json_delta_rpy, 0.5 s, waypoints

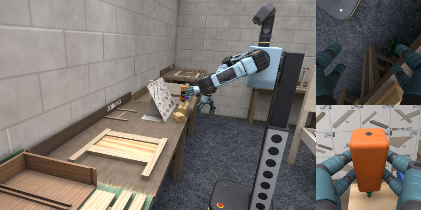R 562 -147 971, 95 12 -28, 12 -99 0, 34, tips 19 -24 130, 19 26 131, -19 26 131, -19 -24 131. L 352 -32 873, 2 -3 -100, 81 59 0, 81, tips 19 48 131, 19 -49 131, -19 -48 131, -19 48 132. Base. Camera 87 1416 1376, 39 -87 -31, -91 -42 4

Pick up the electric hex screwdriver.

{"right": {"position": {"x": 0.2, "y": 0.0, "z": 67.0}, "rotation": {"roll": 0.0, "pitch": -0.2, "yaw": 0.0}, "grip": 0.17, "thumb": {"thumb_x": -0.2, "thumb_y": 39.0, "thumb_z": -23.5}, "index": {"index_x": 0.0, "index_y": -55.6, "index_z": -45.8}, "middle": {"middle_x": 0.0, "middle_y": -55.5, "middle_z": -45.8}, "ring": {"ring_x": 0.0, "ring_y": 53.0, "ring_z": -43.5}}, "left": {"position": {"x": -0.4, "y": 0.2, "z": 0.1}, "rotation": {"roll": -0.1, "pitch": 0.0, "yaw": 0.0}, "thumb": {"thumb_x": 0.0, "thumb_y": -0.2, "thumb_z": 0.0}, "index": {"index_x": 0.0, "index_y": -0.5, "index_z": 0.2}, "middle": {"middle_x": 0.0, "middle_y": -0.6, "middle_z": 0.3}, "ring": {"ring_x": 0.0, "ring_y": -0.2, "ring_z": 0.0}}, "base": {"forward": 0.0, "left": 0.2, "turn_left": 0.0}}
